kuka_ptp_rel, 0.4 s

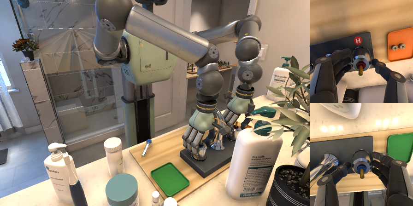R joints 118 14 -128 94 -59 24 -100, 558 -92 87, 0 -2 -100, -3 -100 2, 51, tips 0 -35 145, 23 34 146, 0 34 146, -23 34 147. L joints 110 22 -115 93 -71 18 53, 558 111 87, -2 -2 -100, 29 96 -2, 51, tips 0 35 145, 23 -34 146, 0 -34 146, -23 -33 147. Torso joints 757. Base. Camera 863 -468 467, -77 48 -41, 53 85 -1

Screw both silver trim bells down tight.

R: PTP_REL {A1 2.03, A2 -0.94, A3 -3.39, A4 1.43, A5 4.50, A6 0.72, A7 -44.63}
R: GRIP(51.3)
L: PTP_REL {A1 -1.23, A2 0.68, A3 1.84, A4 0.55, A5 -1.40, A6 -1.93, A7 46.81}
L: GRIP(50.8)
